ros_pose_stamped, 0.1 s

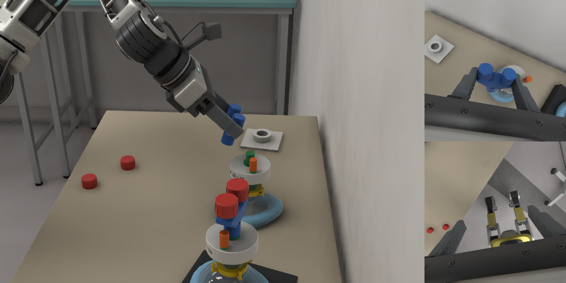R 341 19 275, 0 0 -100, 0 -100 0, 110. L 431 476 160, 40 54 -74, 80 -60 -1, 59. Base. Camera 1017 -137 604, -62 60 -50, 70 71 -1
right_pose: {position: {x: 0.3410, y: 0.0191, z: 0.2746}, orientation: {x: 1.000, y: 0.000, z: 0.000, w: 0.000}}
right_gripper: {position: 0.1100}
left_pose: {position: {x: 0.4308, y: 0.4760, z: 0.1602}, orientation: {x: -0.836, y: -0.415, z: -0.320, w: 0.163}}
left_gripper: {position: 0.0587}
base: {forward: 0.0000, left: 0.0000, turn_left: 0.000}

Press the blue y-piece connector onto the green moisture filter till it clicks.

right_pose: {position: {x: 0.3411, y: 0.0188, z: 0.2745}, orientation: {x: 1.000, y: 0.000, z: 0.000, w: 0.000}}
left_pose: {position: {x: 0.4671, y: 0.4652, z: 0.1782}, orientation: {x: -0.794, y: -0.395, z: -0.412, w: 0.207}}
left_gripper: {position: 0.0487}
base: {forward: -0.0001, left: -0.0001, turn_left: 0.000}
